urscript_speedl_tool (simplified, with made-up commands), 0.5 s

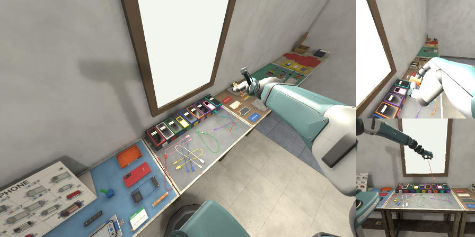R 290 366 509, -41 71 57, 81 -1 59, 0, tips 19 36 106, 19 55 107, 7 45 63. Base. Head 52 50. Camera 825, 0 77 64, 100 0 0

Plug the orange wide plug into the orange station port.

speedl(in_tool([0.000, 0.000, 0.000, 0.00, 0.00, 0.00]), a=5)
rq_move(255)
set_thumb([0.002, -0.002, 0.000])
set_index([0.000, 0.000, 0.000])
set_middle([0.000, 0.000, 0.000])
set_base([0.001, 0.000, 0.000])
set_head([0.00, 0.00])
